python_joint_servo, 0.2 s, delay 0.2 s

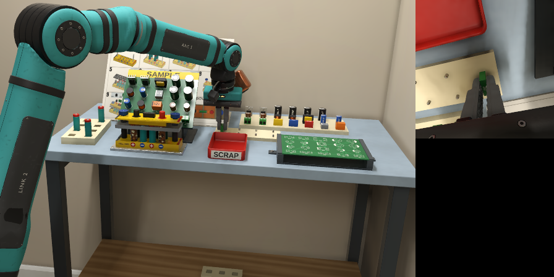R joints 35 17 87 6 67 -35, 727 -438 879, 17 -1 -99, 3 100 -1, 8. Camera -696 -525 1312, 94 9 -32, 10 -99 3
arm.servo_j([0.606, 0.298, 1.521, 0.097, 1.171, -0.610])
arm.gripper.move(0.008)

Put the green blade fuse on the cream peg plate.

arm.servo_j([0.605, 0.300, 1.520, 0.097, 1.173, -0.609])
arm.gripper.move(0.024)
